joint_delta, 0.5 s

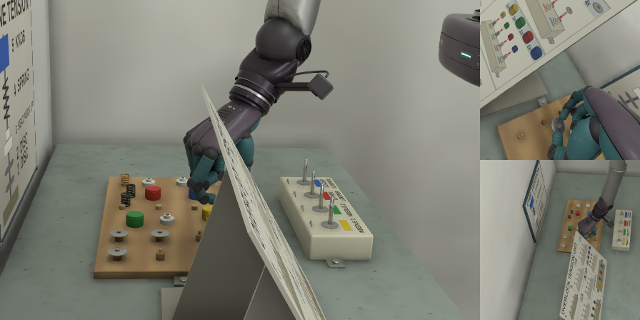R joints -11 55 3 112 -35 -26 8, 493 169 75, 1 0 -100, 77 64 1, 10, tips 17 29 107, 18 63 108, 7 43 64, -10 41 57, -22 41 52. Torso joints 841. Base. Camera 511 1062 423, -4 -95 -30, -100 3 5

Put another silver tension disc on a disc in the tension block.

R459470438712578321414490t500503498i501494497m500501499r500502499l500501499 B500500500
